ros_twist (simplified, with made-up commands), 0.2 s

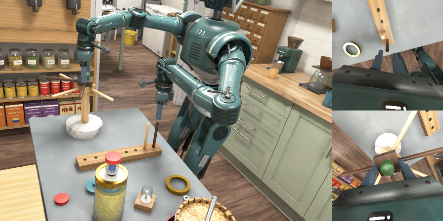R 582 14 1064, -1 0 -100, 22 98 -1, 60. L 302 213 993, 0 0 -100, -32 -95 0, 27. Base. Camera 637 1122 1518, -33 -82 -46, -94 29 16

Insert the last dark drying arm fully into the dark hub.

right_twist: {linear: {x: 0.000, y: 0.000, z: 0.000}, angular: {x: 0.00, y: 0.00, z: 0.00}}
right_gripper: {position: 0.049}
left_twist: {linear: {x: 0.001, y: -0.002, z: -0.044}, angular: {x: 0.00, y: 0.00, z: 0.00}}
left_gripper: {position: 0.027}
cmd_vel: {linear: {x: 0.000, y: 0.000}, angular: {z: 0.00}}
